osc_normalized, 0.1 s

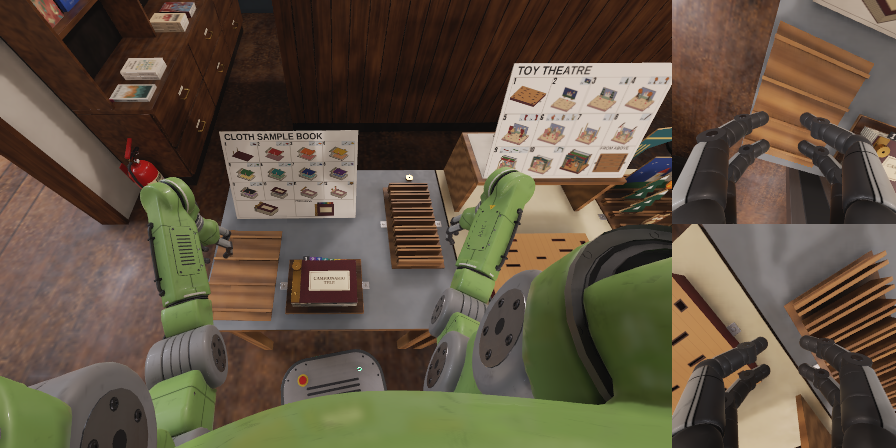R 398 -446 918, 0 0 -100, 64 77 0, 35, tips 18 -25 146, 18 25 146, -18 25 147, -18 -25 147. L 473 261 948, 1 0 -100, 15 -99 0, 34, tips 18 25 147, 18 -25 147, -18 -25 147, -18 25 146. Base. Head -10 60. Camera 99 -12 1659, 49 -9 -87, -17 -98 0

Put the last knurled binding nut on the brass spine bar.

[-0.002, 0.005, 0.003, 0.000, 0.000, 0.000, 0.45, 0.000, 0.000, 0.000, 0.000, 0.000, 0.000, 0.000, 0.000, 0.000, 0.000, 0.000, 0.000, -0.002, 0.005, 0.000, 0.000, 0.000, 0.000, 0.46, 0.000, 0.000, 0.000, 0.000, 0.000, 0.000, 0.000, 0.000, 0.000, 0.000, 0.000, 0.000, 0.018, -0.031, 0.031, 0.000, 0.000]
